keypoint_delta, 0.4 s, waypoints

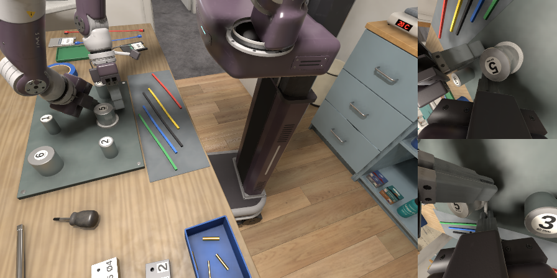R -247 465 517, 19 90 -39, -42 43 80, 4. L -309 457 497, 15 83 54, -32 56 -76, 4. Base. Camera 1317, 5 76 64, 100 -6 0

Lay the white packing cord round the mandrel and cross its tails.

R500500500506494488493507512 L500500500497506492503494508 B500500500
